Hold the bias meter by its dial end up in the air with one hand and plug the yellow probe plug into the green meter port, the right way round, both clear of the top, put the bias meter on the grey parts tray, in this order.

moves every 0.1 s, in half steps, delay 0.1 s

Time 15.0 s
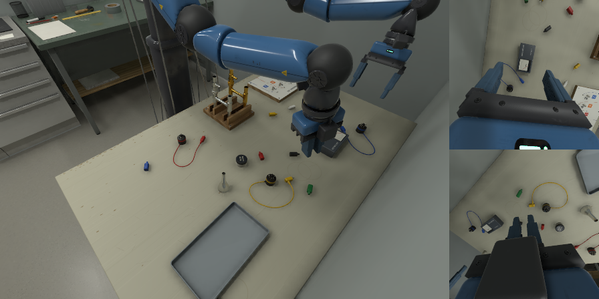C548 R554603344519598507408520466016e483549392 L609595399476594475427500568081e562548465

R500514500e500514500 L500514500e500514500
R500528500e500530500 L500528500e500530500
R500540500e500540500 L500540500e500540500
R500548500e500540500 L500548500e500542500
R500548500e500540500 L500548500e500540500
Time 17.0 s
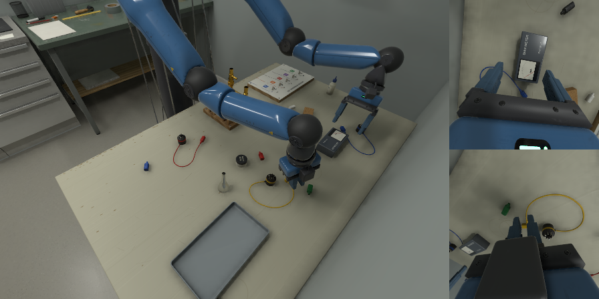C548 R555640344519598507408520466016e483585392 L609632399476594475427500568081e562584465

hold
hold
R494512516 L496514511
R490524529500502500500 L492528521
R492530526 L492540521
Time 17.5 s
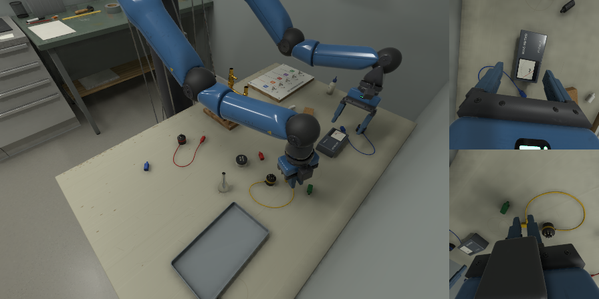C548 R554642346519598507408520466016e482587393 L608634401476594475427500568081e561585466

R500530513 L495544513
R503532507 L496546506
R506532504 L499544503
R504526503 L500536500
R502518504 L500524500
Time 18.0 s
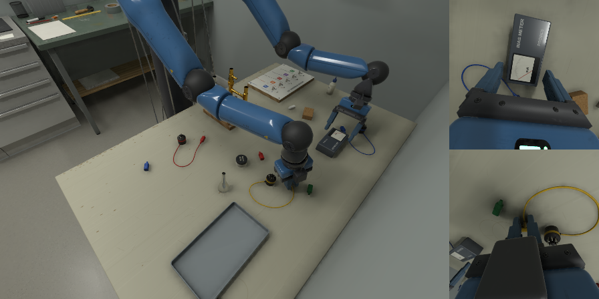C548 R554650349519598507408520467016e481590395 L608646403476594475427500568081e560589469

L498510501
R499500503
hold
R500500500500500500484 L500500500500502500460
L500500500500502500460
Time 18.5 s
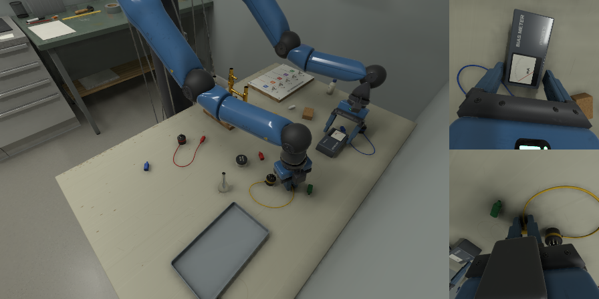C548 R554652350519598507408520467016e481590396 L608648403476594475427500568081e560589469

L500500500500500500460
hold
hold
L500498500500500500460
R500496500 L500496500500500500490
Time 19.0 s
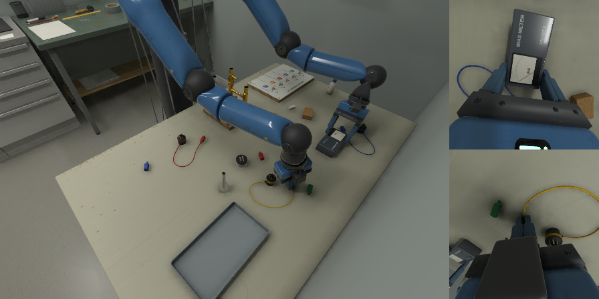C548 R554652350519598507408520467006e481590396 L608648403476594475427500569066e560589468

R500480500 L500478500500500500490
R498458501 L498454501500500500490
R492436506 L494434505
R485426511 L488426512
R484438512 L486434513
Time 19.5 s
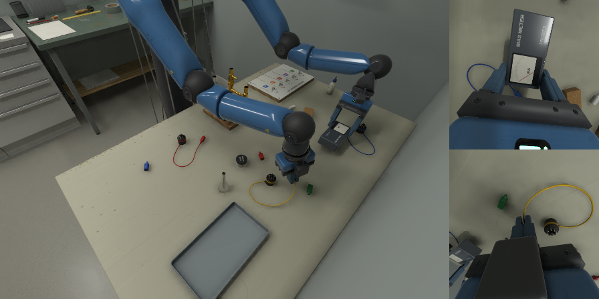C548 R553641350519598506408520467006e480591396 L607638404477594475427500568066e559590469

R486456509 L490452511
R494478505 L494476507
hold
R500500500
hold
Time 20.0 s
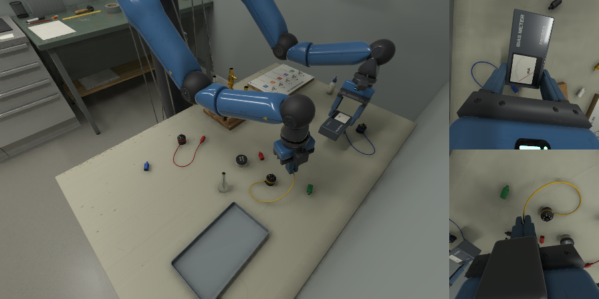C548 R551633352519598507408520467006e479592397 L605629406476594475427500568066e558591470

hold
hold
hold
R500498500 L498496501
hold
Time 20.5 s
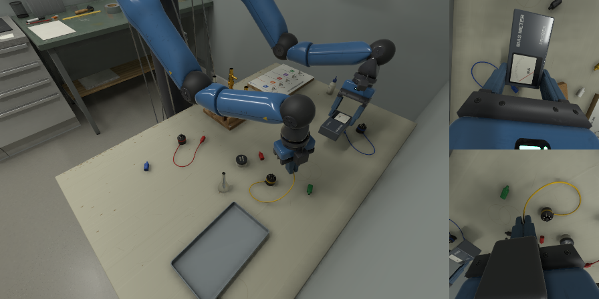C548 R551633352519598507408520467006e479592397 L605629406476594475427500569066e558591470

hold
hold
R498494501500512500500 L489496481500492500500
R497486499501524502500 L477494460502484499500
R495480498501534502500 L463490440504476498500
R494476496498544501500 L451488424501468497500
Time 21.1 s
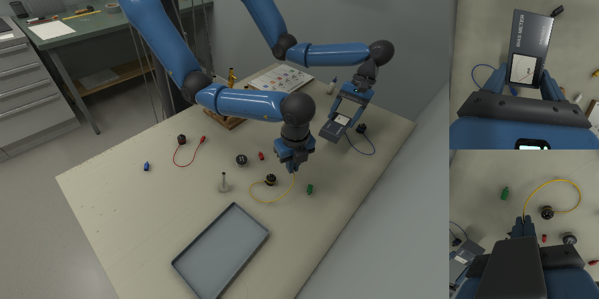C548 R551632352519598505405519476006e479592397 L603629402478594475423499564066e556591468

R494474496498550501500 L437486415499462498500
R496474497500548500500 L432484413498462501500
R512480497500536500500 L433482419496464502500
R526488494500522500500 L439484432496468502500
R534494493499510498500 L453488452495478503500
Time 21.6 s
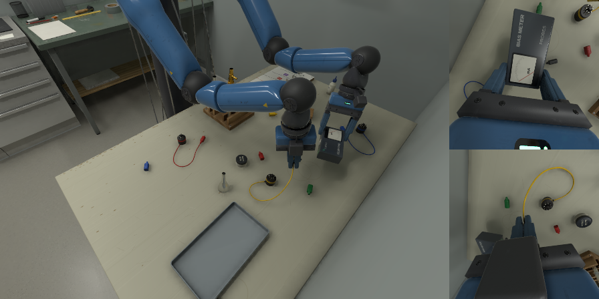C548 R551625350519598497403519516006e480592398 L586625379489595469406500534066e547591459

R532498494 L469490468496486502500
R519498498 L483494484498492501500
R504498500500500500500
hold
hold
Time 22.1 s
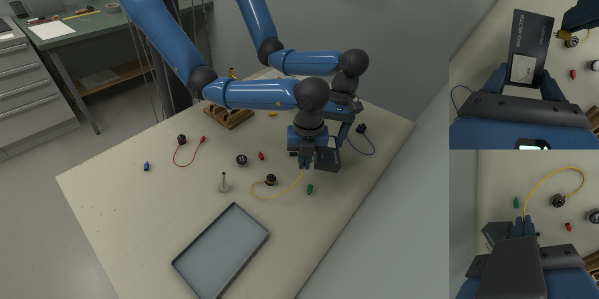C548 R557625349519598496404519520006e484588397 L579624371492594466402499522066e542591456

hold
hold
L501498502
hold
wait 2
R504498498497500499500
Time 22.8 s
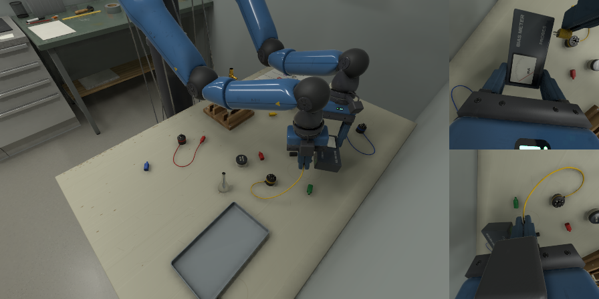C548 R557625349519598496404519520006e484588397 L579624371492594466402499522066e542591456

R507498497
R508498498
R506498499 L500498500
R506498499
R506500499
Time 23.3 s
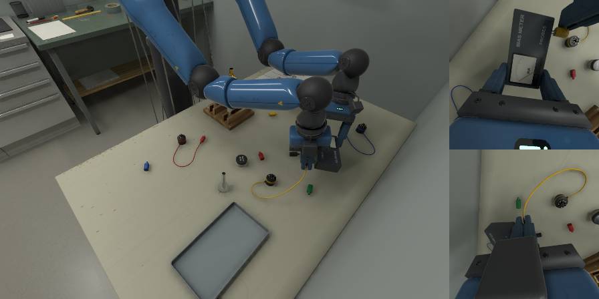C548 R559625348519598495404520520006e485587397 L579624371492594466402499522066e542591456

R508500498499502498500 L496498502
R508500498
R508500498498504496500 L492498502
R511500499498506496500
R513500498497504495500 L489496501
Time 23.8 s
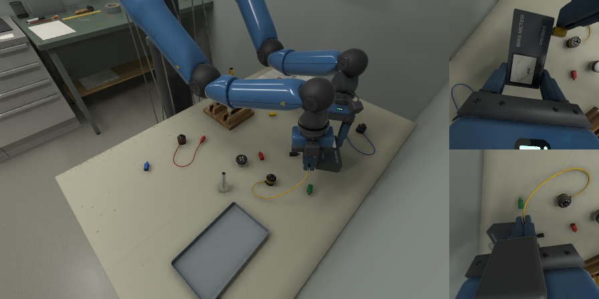C548 R561625348520598494405521522006e485586397 L579624371494594467402500520066e542591456

R513500498497504495500 L487496502
R513500498 L485498501497508504500
R514500498499504494500
L485496501
R511498499
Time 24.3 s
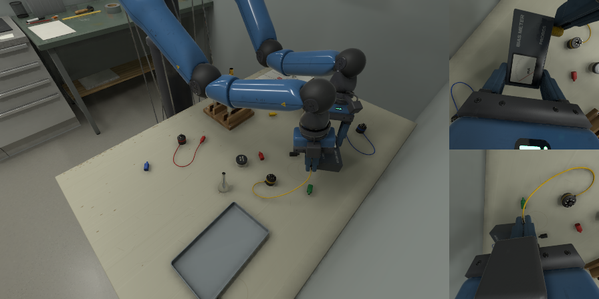C548 R562625348522597493406523524006e486586397 L579624371495594466402501518066e541592456

hold
hold
R503496501499500498500 L487498500
R497496504498498501500 L490498498
R497494504500496504500 L495498498
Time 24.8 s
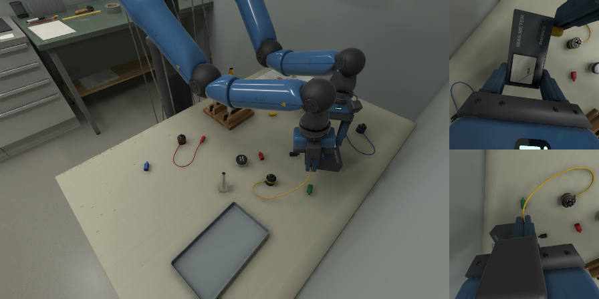C548 R562625348521598493405522523006e486586397 L579624371495594466402501518066e541592457

R497492504503494505500 L499496498
R495494503502496504500 L501498497
R493498503501498502500
hold
hold
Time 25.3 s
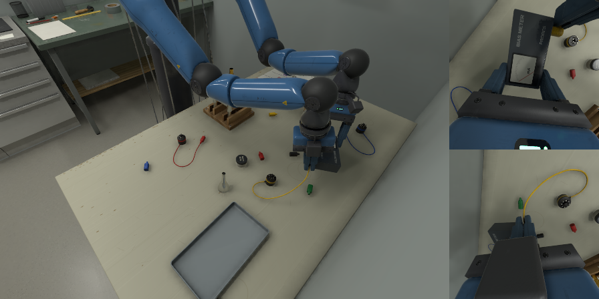C548 R561625348518598494404519521006e486585397 L579624371491594466403499523066e543591456

hold
hold
R501498502501500502510
R503498501
hold
hold
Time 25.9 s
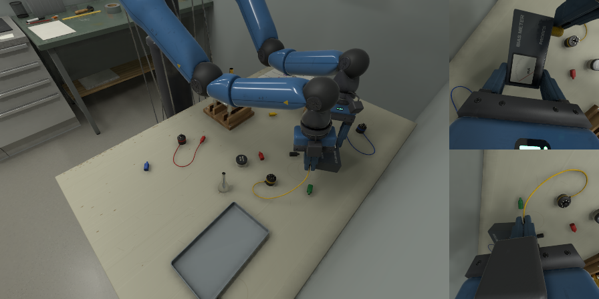C548 R561625348517598494404518521010e487585396 L579624371491594466403499523066e543591456

R498498501
hold
R498494501
R490480502
R480464500499500498500
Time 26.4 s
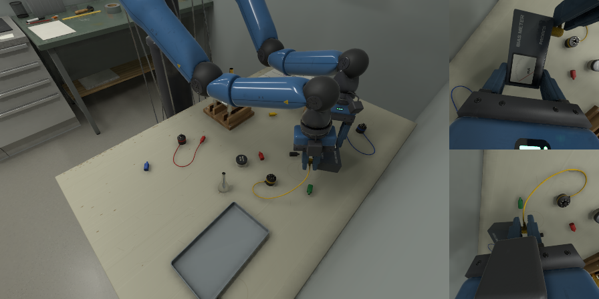C548 R561624348517598494404518521016e487584396 L579624371492594466402500522066e542591456

R465462481493500494500
R449466458485500492500 L501496502
R442474443481502489500 L515498504500504500500
R444482438480502490500 L535502508500508500500
R456490450481502493500 L557504513500512500500
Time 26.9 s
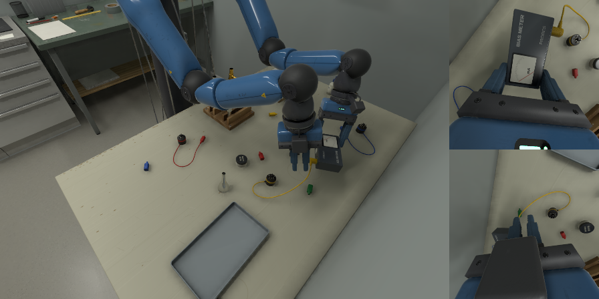C548 R549615338525595483406528519016e480591396 L581624371491594467403499524066e543590456

R469494468487502495500 L575504518498514501500
R485496487 L577504523498514501500
R496496497 L570502527498514501500
L553500524497512499500
L535498517497508499500
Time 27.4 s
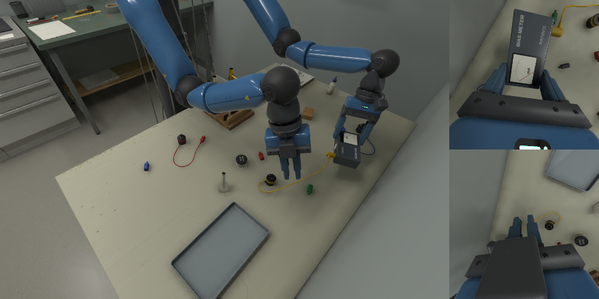C548 R543614332527593475407532517016e474594395 L600626377486593467407499537066e555582456

L515498508
hold
hold
L500498500
hold
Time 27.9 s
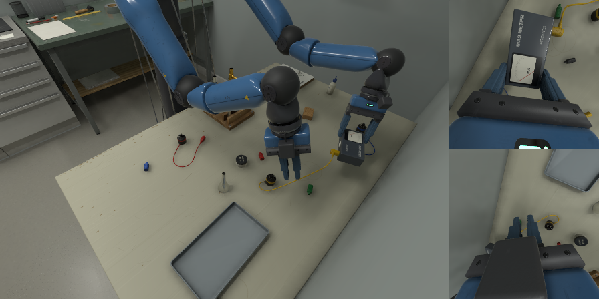C548 R543614332527593475407532517016e474594395 L603626378486593467408500539066e558580456

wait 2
B500497497
B499488488
B498476475
B497464463
B496454454
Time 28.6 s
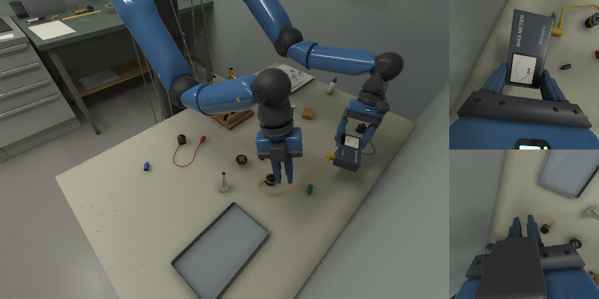C548 R534613327525593474407531521016e467594391 L596626371484593467410499543066e553580449

B495448448
B495446444
B495447445
B495452450
B496459458
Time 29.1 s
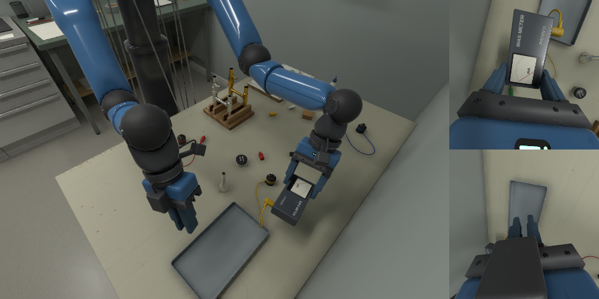C548 R475614296521593470414532539016e424594375 L545626327478594472420499560066e520580414

R504496505498500501500 B497469467
R506498503 B498480479
hold
hold
B500500500
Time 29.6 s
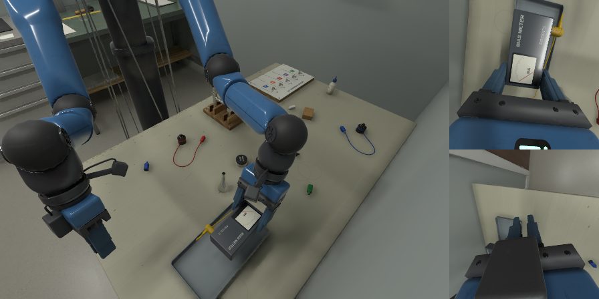C548 R442614286518593468418532548016e400594370 L515626310476594474427500568066e499580399

hold
hold
L489516500
L490540504500502500500
L494560511499502501500
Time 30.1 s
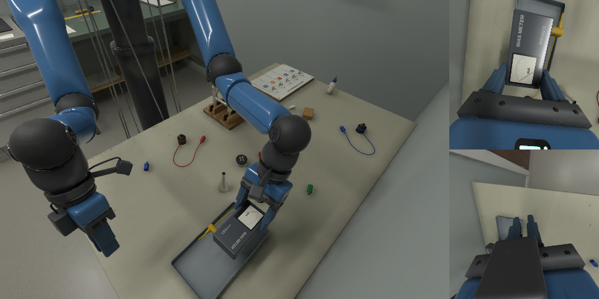C548 R443614287517593467418532548016e400594370 L516628310475593474427500568066e499580399

L499566513497502503500
L497562511
L497548506
L496534501
L497520500
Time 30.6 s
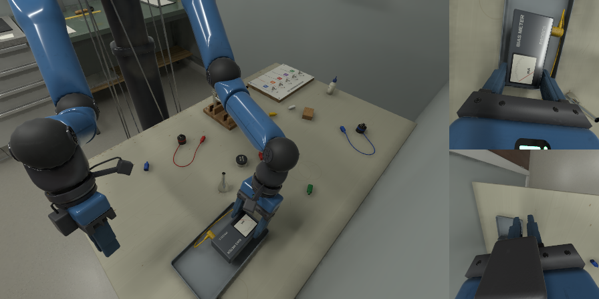C548 R444614287517593467418532548016e400594370 L515645313474593474428499569066e499583402

L500506500
hold
hold
hold
L500502500501500501511
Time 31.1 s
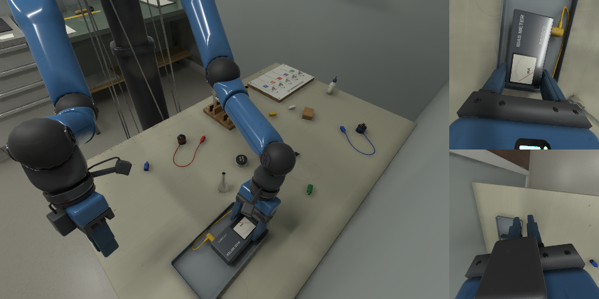C548 R444614287517593467418532548016e400594370 L514647313474593474428500569066e498583401

hold
hold
hold
hold
hold
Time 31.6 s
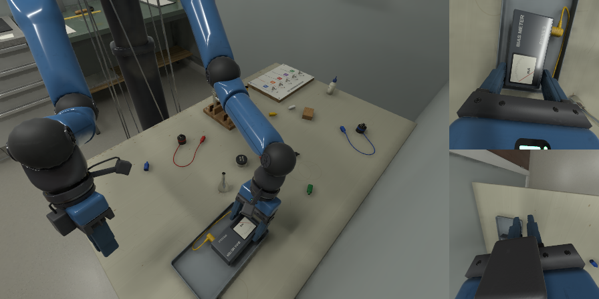C548 R444614287517593467418532548016e400594370 L514647313474593474428499569077e499583401

L499496501
L499478501
L499458501
L499436510
L493422524
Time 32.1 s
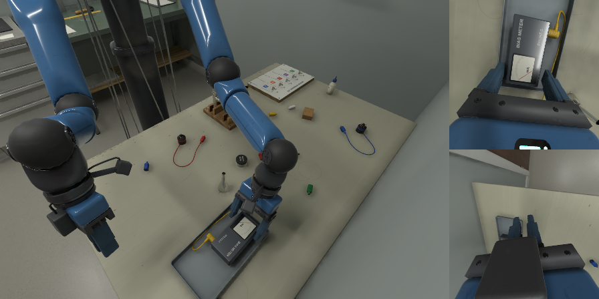C548 R444614287517593467418532548016e400594370 L514643313474593474428499569077e498583402

L489424540
L486434548
L487452544
L490468533
L494484517
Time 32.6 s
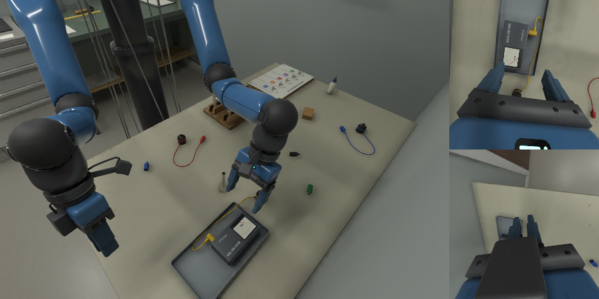C548 R444614287517593467418532548016e400594370 L512624323474593474428499569077e496592409

hold
hold
hold
hold
hold
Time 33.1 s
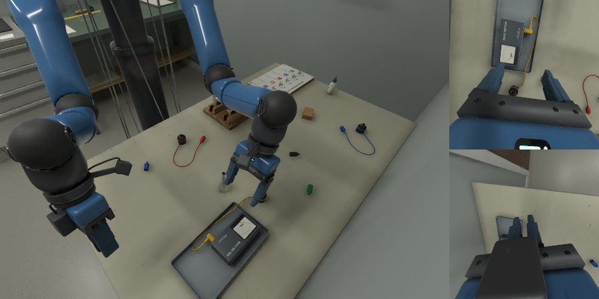C548 R444614287517593467418532548016e400594370 L511623325474593474428499569077e496593410

hold
hold
hold
hold
hold
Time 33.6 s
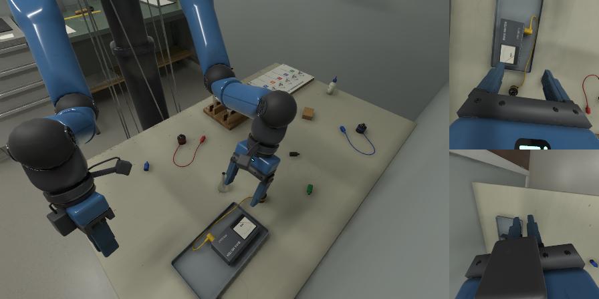C548 R444614287517593467418532548016e400594370 L511623325474593474428499569077e496593410

hold
hold
hold
hold
hold
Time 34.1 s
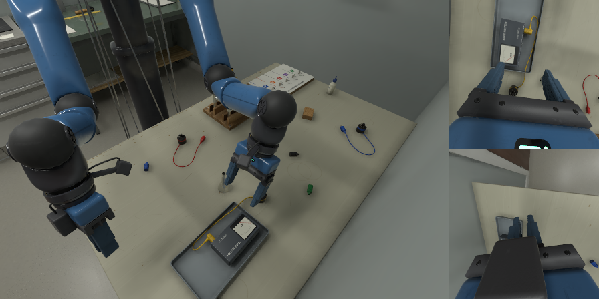C548 R444614287517593467418532548016e400594370 L511623325474593474428499569077e496593410

done
